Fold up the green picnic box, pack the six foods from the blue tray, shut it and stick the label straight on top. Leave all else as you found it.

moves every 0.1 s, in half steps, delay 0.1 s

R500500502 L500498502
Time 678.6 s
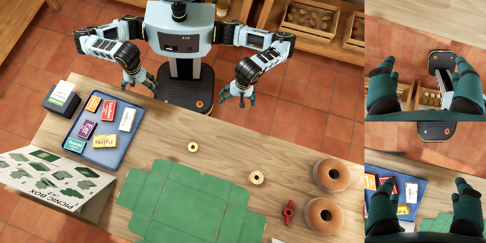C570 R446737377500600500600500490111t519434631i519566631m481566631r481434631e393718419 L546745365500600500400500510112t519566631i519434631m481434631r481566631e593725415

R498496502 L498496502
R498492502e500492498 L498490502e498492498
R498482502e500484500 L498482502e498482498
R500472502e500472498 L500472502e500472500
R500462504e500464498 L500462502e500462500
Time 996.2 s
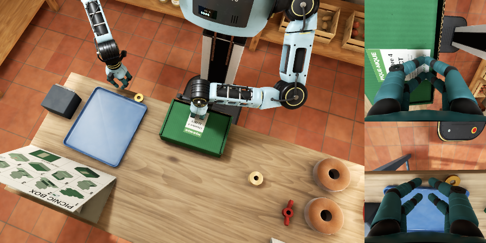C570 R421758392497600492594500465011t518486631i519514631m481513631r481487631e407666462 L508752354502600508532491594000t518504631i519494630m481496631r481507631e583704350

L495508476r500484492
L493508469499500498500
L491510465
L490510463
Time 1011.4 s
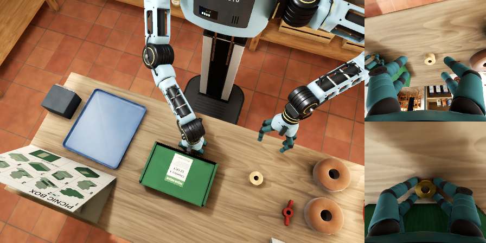C570 R500772321500600500594500465032t519476631i519525631m481526631r481475631e469704391 L573733316483594470587500450069t518543631i519458631m481457631r481543631e646663373

Rt500493500r500491500
Ri500502500m500501500r500499500
hold
hold
hold
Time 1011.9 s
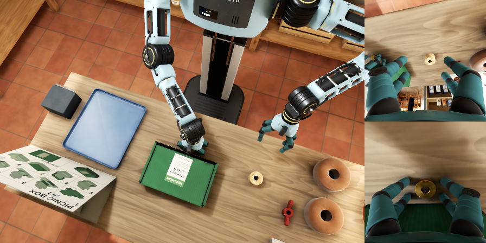C570 R500772321500600500594500465058t519463631i519537631m481537631r481462631e469704391 L573733316483594470587500450069t518543631i519458631m481457631r481543631e646663373

R500484504
R501458508
R496430517
R486410526498498501500
R460408543494496500500
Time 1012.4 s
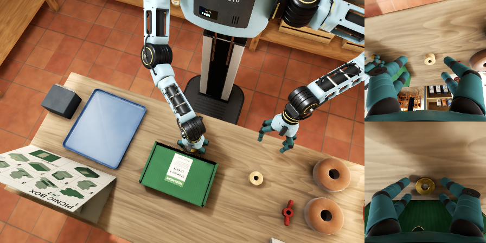C570 R501766322500600499594500465058t519463631i519537631m481537631r481462631e467704391 L573733316483594470587500450069t518543631i519458631m481457631r481543631e646663373

R428416565488494502500
R399430583485492506500
R384440595483490506500
R377444599483490506500
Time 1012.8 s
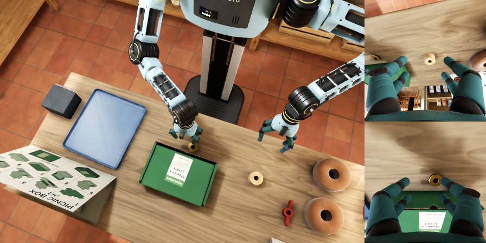C570 R491752330499600493595499468058t519463631i519537631m481537631r481462631e452708399 L573733316482594470587500450069t518543631i519458631m481457631r481543631e646663373

R377446599483490506500
R377446599483490506500
R376446597483488506500
R376446597483488506500
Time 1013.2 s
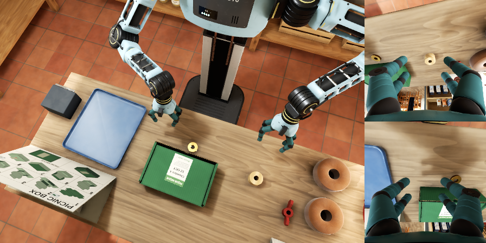C570 R471743346497598481596498473058t519463631i519537631m481537631r481462631e432709418 L573733316482594470587500450069t518543631i519458631m481457631r481543631e646663373

R376446597483490506500
R388450589484490508500
R406458575486492507500e433384623
R435470554491494505500
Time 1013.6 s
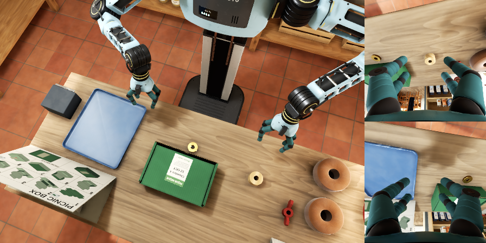C570 R451734361495595470598499479058t519463631i519537631m481537631r481462631e415697442 L573733316482594470587500450069t518543631i519458631m481457631r481543631e646663373

R464482530
hold
hold
R499500503500500500500
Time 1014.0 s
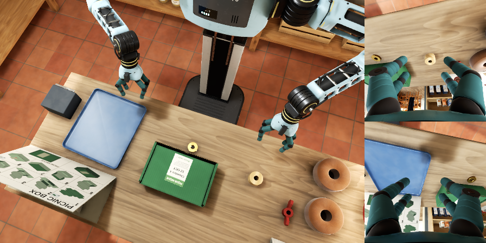C570 R443730367494594466598500482058t519463631i519537631m481537631r481462631e409684453 L573733316483594470587500450069t518543631i519458631m481457631r481543631e646663372

hold
hold
hold
hold
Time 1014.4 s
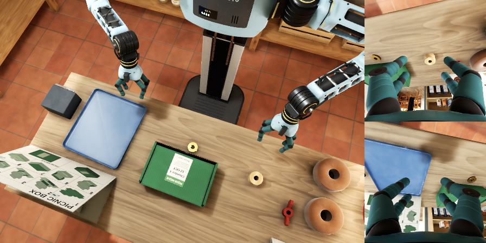C570 R442730367494594466598500482058t519463631i519537631m481537631r481462631e409684453 L573733316483594470587500450069t518543631i519458631m481457631r481543631e646663372

hold
hold
R501498502
hold
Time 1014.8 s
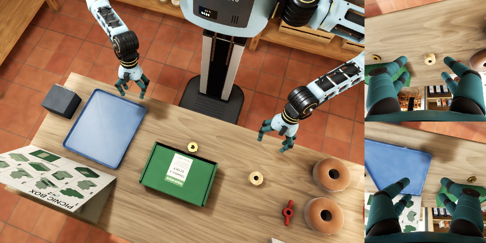C570 R442730367494594466598500482058t519463631i519537631m481537631r481462631e409684453 L573733316483594470587500450069t518543631i519458631m481457631r481543631e646663372

hold
hold
hold
hold
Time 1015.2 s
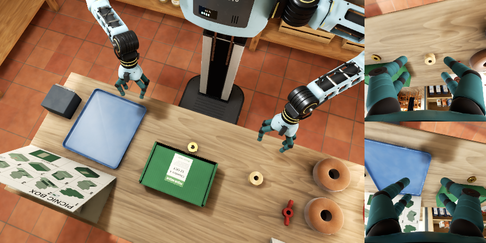C570 R442730367494594466598500482058t519463631i519537631m481537631r481462631e409684453 L573733316483594470587500450069t518543631i519458631m481457631r481543631e646663372

done
